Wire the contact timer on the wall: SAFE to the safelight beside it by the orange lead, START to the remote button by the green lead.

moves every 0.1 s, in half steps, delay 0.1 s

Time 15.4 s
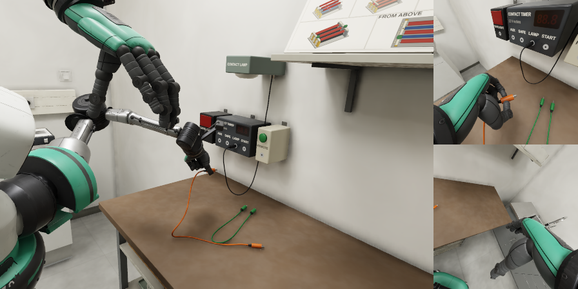C516 R471516346500600501598501479096t515488623i521606624m504606625r487607622l472604602e419509281 L494590484543589516536499407002t518466606i518443608m506455563r490457556l478458551e398538467

L442478613501472502500
L444478613500474503500
L446476615500474503500
L450476617501476502500
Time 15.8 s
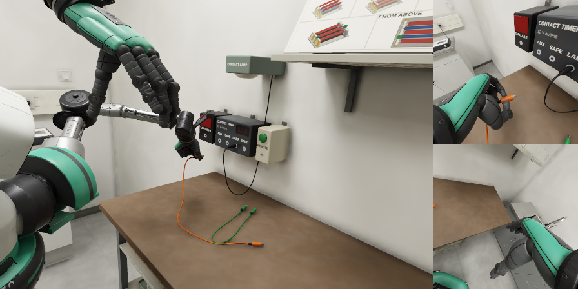C516 R471516346500600501598501479096t515488623i521606624m504606625r487607622l472604602e419509281 L482585508538589523553499415002t518466606i518443608m506455563r490457556l478458551e393537466

L455476618501478502500
L464478616501484502500
L473480615501488502500
L489486603
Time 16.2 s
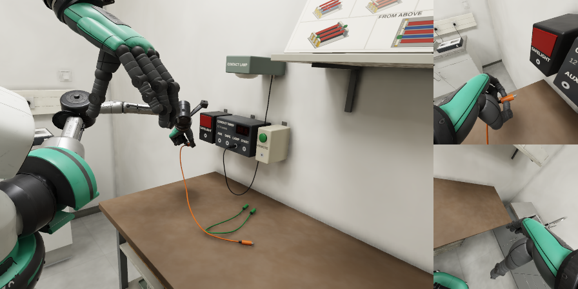C516 R471516346500600501598501479096t515488623i521606624m504606625r487607622l472604602e419509281 L473580532534590528564500423002t518466606i518443608m506455563r490457556l478458551e395538467

L503494588
L515502564502498499500
L522506543
L519506523
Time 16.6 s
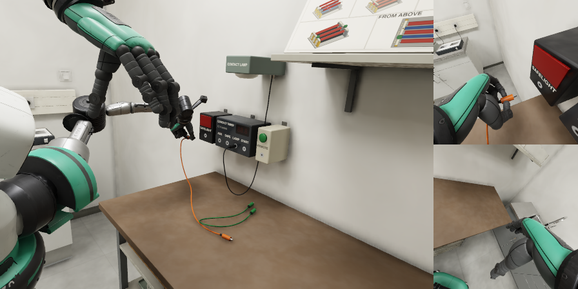C516 R471516346500600501598501479096t515488623i521606624m504606625r487607622l472604602e419509281 L474579549534590529566499425002t518466606i518443608m506455563r490457556l478458551e404543470

Lt500496498i501505497
L503500500t500499499i501503499
Lm500501501r500501501l501500501
Lm500501502
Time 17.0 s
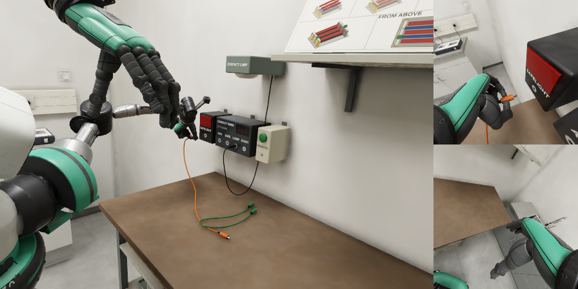C516 R471516346500600501598501479096t515488623i521606624m504606625r487607622l472604602e419509281 L476580551534589529566500425003t518466606i519443608m506455563r490457556l478458551e405544471

Li500504498m500501502r500501502l501501502
Lm500500502
hold
hold
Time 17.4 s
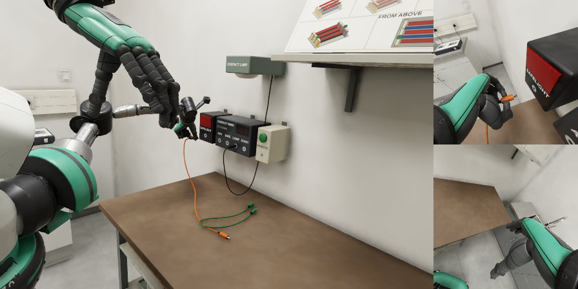C516 R471516346500600501598501479096t515488623i521606624m504606625r487607622l472604602e419509281 L476580551534589530566500425002t518466606i518443608m506456565r490458558l479459553e405544471

hold
L513498510500498500500
L527498523502496499500
L531500525502496499500
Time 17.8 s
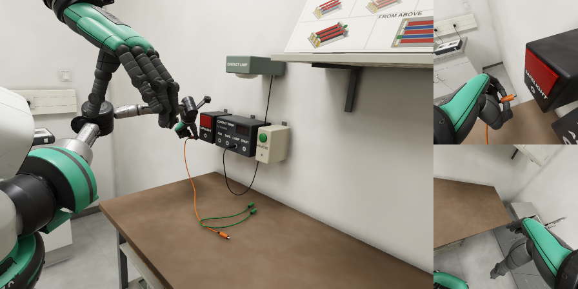C516 R471516346500600501598500479096t515488623i521606624m504606625r487607622l472604602e419509281 L478580553534589530567500426002t518466606i518443608m506456566r490458559l479459553e409545471

L524502522502496499500
L517500517
L512500513
L510498510500498500500
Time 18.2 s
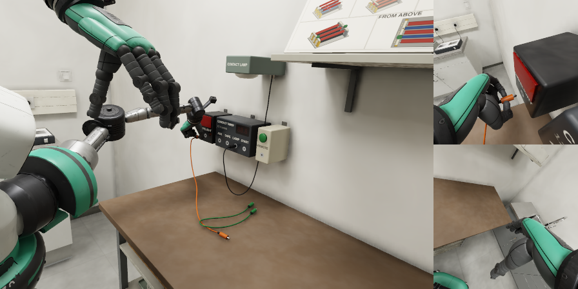C516 R471516346500600501598501479096t515488623i521606624m504606625r487607622l472604602e419509281 L483580557534589531568500427002t518466606i518443608m506456566r490458559l479459553e416548472

L509500508
L508500507
L506500505
L505498504502500499500
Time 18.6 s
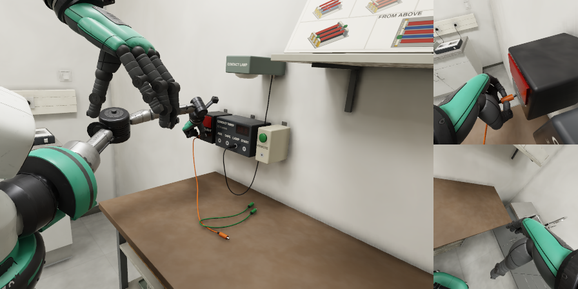C516 R471516346500600501598501479096t515488623i521606624m504606625r487607622l472604602e419509281 L484580559533589531569500427002t518466606i518443608m506456566r490458559l479459553e419550472

L505498504
hold
L501500502
hold
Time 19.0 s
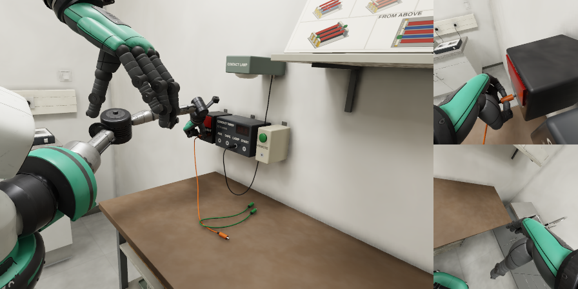C516 R471516346500600501598501479096t515488623i521606624m504606625r487607622l472604602e419509281 L485580559533589532569500427002t518466606i518443608m506456566r490458559l479459553e420550472

hold
hold
L500500500498500501500t501494497i502508495
L500498500497498502500t501490495i503512493
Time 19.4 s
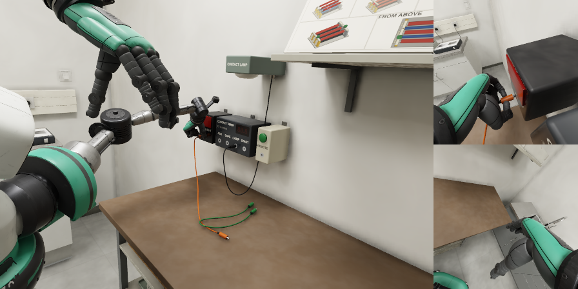C516 R471516346500600501598501479096t515488623i521606624m504606625r487607622l472604602e419509281 L485580559533589532569500427002t518466606i519443608m506456566r490458559l479459553e420551472

L504498502t501488494i503513492m500500499r500499499l500499499
L507500502t501487493i499514491m500500498r500499498
L510500503t503484491i499516488l500499498
L509500506t504487493i502513491m500499498r500499498
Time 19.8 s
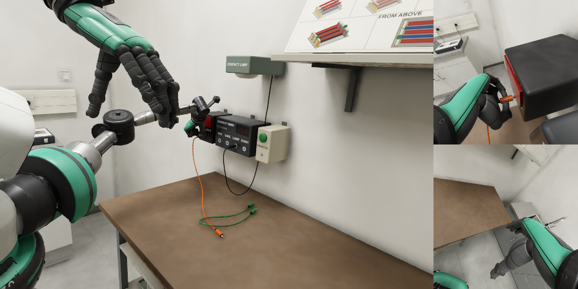C516 R471516346500600501598501479096t515488623i521606624m504606625r487607622l472604602e419509281 L486580560532589531569500428001t516466606i520443608m506455564r490457557l478458552e423551472

L510502507500500500500t504485491i502516489
L512504509t504482490i504518488r500500499
L512504509t505480488i505520485
L513504510t506477486i505522483
